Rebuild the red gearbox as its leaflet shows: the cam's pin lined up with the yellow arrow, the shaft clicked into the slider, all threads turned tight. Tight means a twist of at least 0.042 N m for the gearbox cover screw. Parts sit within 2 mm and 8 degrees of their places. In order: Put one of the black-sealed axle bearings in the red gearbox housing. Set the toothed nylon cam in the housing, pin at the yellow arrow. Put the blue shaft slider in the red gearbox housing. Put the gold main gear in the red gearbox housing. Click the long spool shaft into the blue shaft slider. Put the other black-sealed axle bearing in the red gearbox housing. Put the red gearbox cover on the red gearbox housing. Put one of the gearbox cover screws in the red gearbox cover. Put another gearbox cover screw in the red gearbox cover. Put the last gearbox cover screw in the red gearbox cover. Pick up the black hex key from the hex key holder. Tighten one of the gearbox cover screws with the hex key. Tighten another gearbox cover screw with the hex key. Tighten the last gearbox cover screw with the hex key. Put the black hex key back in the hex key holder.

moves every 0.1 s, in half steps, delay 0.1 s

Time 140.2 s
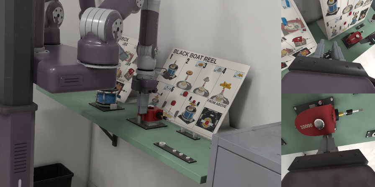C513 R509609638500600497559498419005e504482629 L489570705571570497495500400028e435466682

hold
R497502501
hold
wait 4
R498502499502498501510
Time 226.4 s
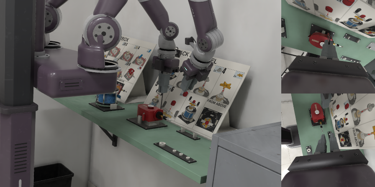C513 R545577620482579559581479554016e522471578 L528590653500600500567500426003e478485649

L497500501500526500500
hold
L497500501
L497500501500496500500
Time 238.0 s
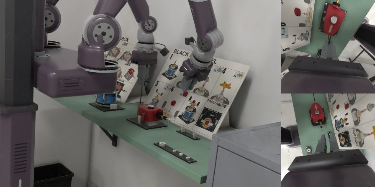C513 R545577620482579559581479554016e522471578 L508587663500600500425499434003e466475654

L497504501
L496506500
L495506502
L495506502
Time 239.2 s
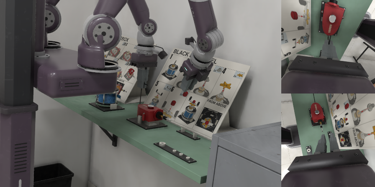C513 R545577620482579559581479554016e522471578 L508589663500600500422500437003e467476655

hold
L497500501500506500500
L498500499500520500500
L499502497500542500500
L497502496500572500500
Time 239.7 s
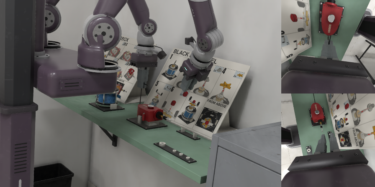C513 R545577620482579559581479554016e522471578 L508590663500600500414500449003e468477654

L496502498498596499500
L496500500498604499500
L496500500498606499500
L496500500500606500500
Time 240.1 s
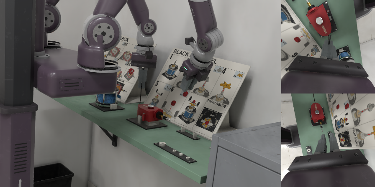C513 R545577620482579559581479554016e522471578 L508590663500600500402500519003e467476654

L496502500500606500500
L497502501499606502500
L497500501499606502500
L496500500500606500500
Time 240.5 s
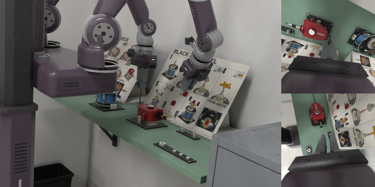C513 R545577620482579559581479554016e522471578 L508590663500600500443500582003e467476654

L496502503498604499500
L496502503498604499500
L496500503500606500500
L497500501500606500500
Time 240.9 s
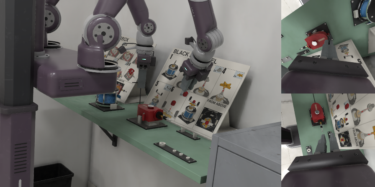C513 R545577620482579559581479554016e522471578 L507590663500600500516500599003e467476655

L497500501500606500500
L497500501500604500500
L499502502500604500500
L499502502500606500500
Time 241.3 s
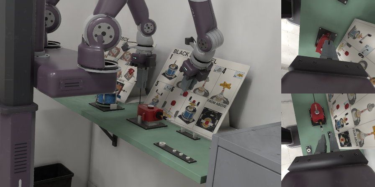C513 R545577620482579559581479554016e522471578 L508590664500600500580500560003e467476655

L500500500500606500500
L499500502498604499500
L497500501498604499500
L497502501499604497500
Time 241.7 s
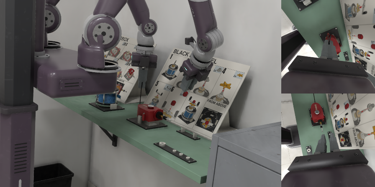C513 R545577620482579559581479554016e522471578 L508590664500600499599500488003e467477655

L498502499501606498500
L498500499500606500500
L498500499500590500500
L498500499500550500500
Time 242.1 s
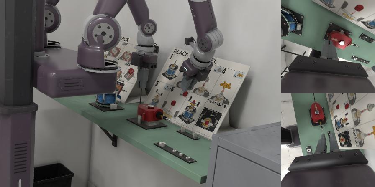C513 R545577620482579559581479554016e522471578 L508590663500600500566500425003e467477655

hold
hold
L497494501500482500500
L496490500500460500500
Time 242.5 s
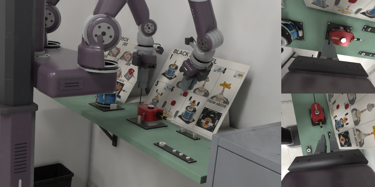C513 R545577620482579559581479554016e522471578 L508589663500600500564500423003e467476654

L496490500500426500500
L497492501500398500500
L497496501500384500500
L497498501500382500500
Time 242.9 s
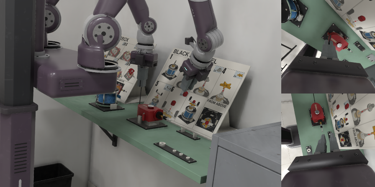C513 R545577620482579559581479554016e522471578 L508588663500600500598500479003e467476655

L497498501500380500500
L498498499502380501500
L498498499502380501500
L498498499500380500500
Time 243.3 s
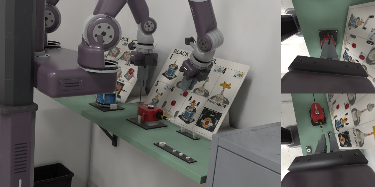C513 R545577620482579559581479554016e522471578 L508588663500600500579500561003e467476654

L498498499500380500500
L496498500500380500500
L496498500500380500500
L497500501500380500500
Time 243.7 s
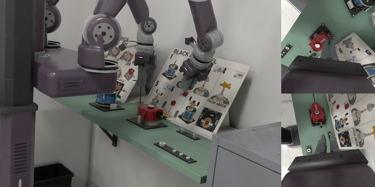C513 R545577620482579559581479554016e522471578 L508588663500600500504500600003e466475654

L498500499500380500500
L498498499500380500500
L498498499500382500500
L497498501500380500500
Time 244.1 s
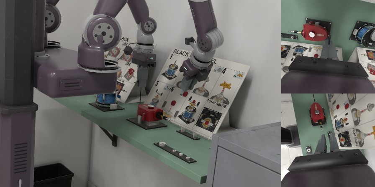C513 R545577620482579559581479554016e522471578 L508588663500600500426500567003e467475654

L497498501500380500500
L500498500502380501500
L500498500502380501500
L497498501500380500500
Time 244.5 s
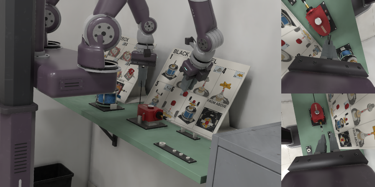C513 R545577620482579559581479554016e522471578 L508588663500600500401500486003e467476654

L496498500501380498500
L497500501500380500500
L499500502500380500500
L500500500502388501500
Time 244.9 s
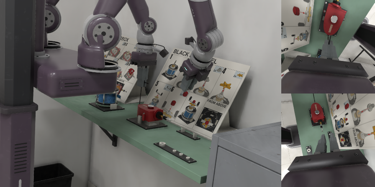C513 R545577620482579559581479554016e522471578 L508588663500600499447499415003e467476655

L498502499502430501500
L497504501500472500500
L497506501
L497504501
